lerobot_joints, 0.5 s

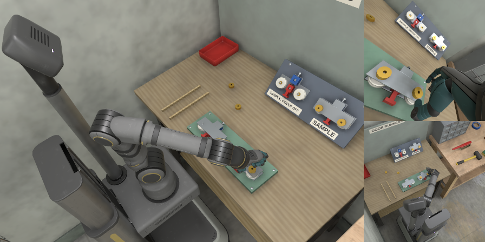R joints 27 -18 -25 125 21 43 -49, 314 -235 61, 0 0 -100, 97 -26 0, 29, tips 13 11 91, 13 68 91, 6 36 62. Torso joints 387. Base. Camera -17 -550 891, 25 58 -77, 80 -57 -17
{"j1.pos": 26.6, "j2.pos": -17.8, "j3.pos": -24.9, "j4.pos": 125.0, "j5.pos": 20.8, "j6.pos": 42.8, "j7.pos": -49.0, "grip.pos": 36, "thumb_x.pos": 13.4, "thumb_y.pos": 10.8, "thumb_z.pos": 90.8, "index_x.pos": 13.1, "index_y.pos": 67.7, "index_z.pos": 91.0, "middle_x.pos": 5.7, "middle_y.pos": 36.4, "middle_z.pos": 62.5, "t1.pos": 386.7, "forward.pos": 0.0, "left.pos": 0.0, "turn_left.pos": 0.0}

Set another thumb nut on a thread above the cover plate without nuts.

{"j1.pos": 27.2, "j2.pos": -18.6, "j3.pos": -23.7, "j4.pos": 121.7, "j5.pos": 19.0, "j6.pos": 46.5, "j7.pos": -46.2, "grip.pos": 36, "thumb_x.pos": 13.4, "thumb_y.pos": 10.6, "thumb_z.pos": 90.8, "index_x.pos": 12.3, "index_y.pos": 68.0, "index_z.pos": 91.1, "middle_x.pos": 5.7, "middle_y.pos": 36.4, "middle_z.pos": 62.6, "t1.pos": 386.7, "forward.pos": 0.0, "left.pos": -0.1, "turn_left.pos": 0.0}
